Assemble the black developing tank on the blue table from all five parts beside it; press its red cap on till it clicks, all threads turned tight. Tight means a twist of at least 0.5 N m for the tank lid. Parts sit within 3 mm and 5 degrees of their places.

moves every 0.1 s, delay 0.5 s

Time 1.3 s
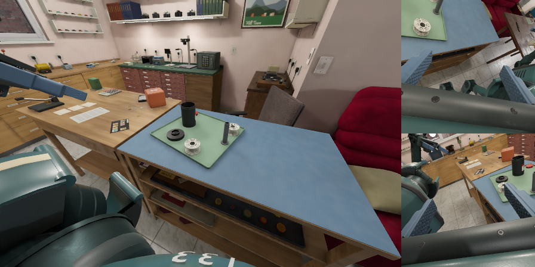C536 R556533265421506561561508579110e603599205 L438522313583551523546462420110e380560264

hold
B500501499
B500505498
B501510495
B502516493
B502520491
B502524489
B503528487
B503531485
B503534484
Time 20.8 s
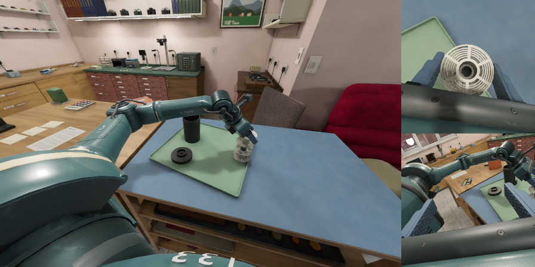C536 R556533266421506561561508579110e603599205 L550587360563575521532500405075e441553339

hold
L500501500500500500500
hold
hold
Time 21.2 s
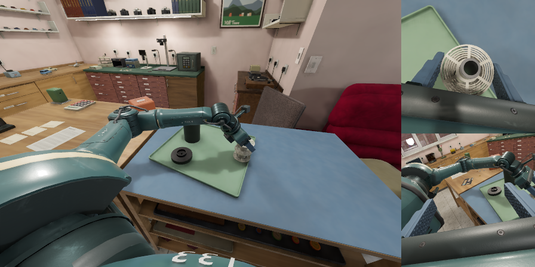C536 R556533266421506561561508579110e603599205 L550595360563575521532500405075e441556339

hold
L500500500
hold
hold
hold
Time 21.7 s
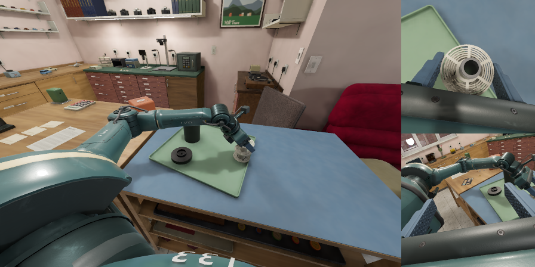C536 R556533265421506561561508579110e603599205 L550595360563575521532500405075e440556339

L500500500500500500513
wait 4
L499498500499500501500
L498494499499500502500
L497493499498500506500
L496494499497500511500
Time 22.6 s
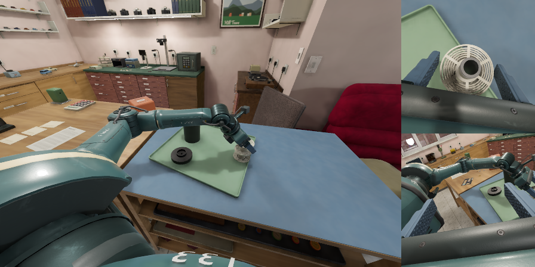C536 R556533265421506561561508579110e603599205 L550595360563575521532500405088e440556339

L496496499496500514500
L496496499495500515500
L497495500495500516500
L498494500495499516500
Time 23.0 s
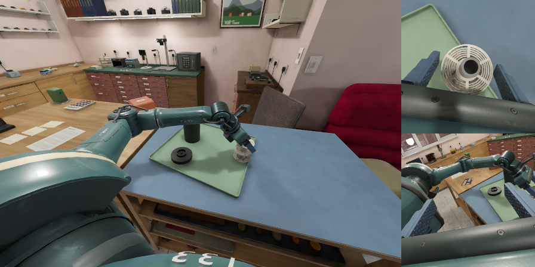C536 R556533265421506561561508579110e603599205 L549594360561577520532499405088e441555339

L499495500495499516500
L499496500495500515460
L499497500496500512460
L500498500498500508460
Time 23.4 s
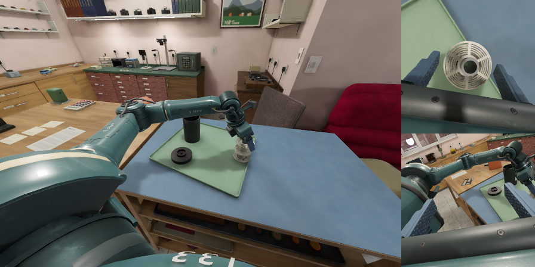C536 R556533266421506561561508579110e603599205 L547592359544589514532499405088e448551340

L500499500499500505462
L500500500
hold
hold
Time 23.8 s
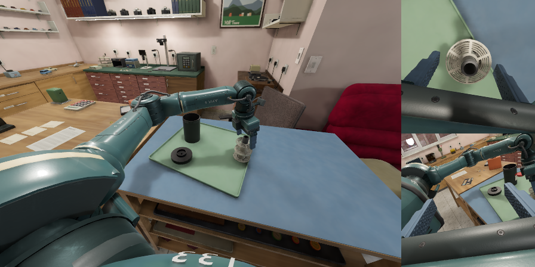C536 R556533266421506561561508579110e603599205 L547590359520598506533499405078e462545341

hold
L500501500
L501501500500501499479
hold
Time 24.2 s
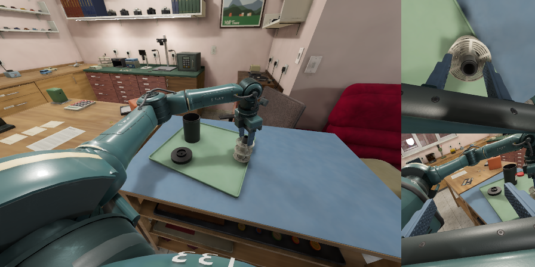C536 R556533265421506561561508579110e603599205 L547589359516599505532500405042e465544341

L500500500
hold
hold
hold
